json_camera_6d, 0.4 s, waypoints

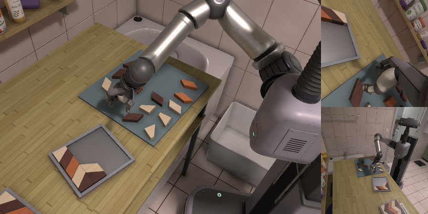R -136 1 987, 7 68 73, -91 -26 32, 30, tips 13 10 104, 13 69 106, 5 36 62, -9 34 55. Base. Camera 1618, 8 -66 -75
{"arm": {"position": [-0.136, 0.001, 0.987], "rotation": [-0.404, 0.690, -0.601, -0.913, -0.257, 0.319], "gripper": 0.030, "thumb": [0.013, 0.010, 0.104], "index": [0.013, 0.069, 0.106], "middle": [0.005, 0.036, 0.062], "ring": [-0.009, 0.034, 0.055]}, "base": [0.000, 0.000, 0.000]}

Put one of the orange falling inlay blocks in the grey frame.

{"arm": {"position": [-0.106, -0.072, 1.055], "rotation": [0.106, 0.872, -0.478, -0.993, 0.068, -0.096], "gripper": 0.030, "thumb": [0.013, 0.010, 0.104], "index": [0.013, 0.069, 0.106], "middle": [0.005, 0.036, 0.062], "ring": [-0.009, 0.034, 0.055]}, "base": [0.000, 0.000, 0.000]}
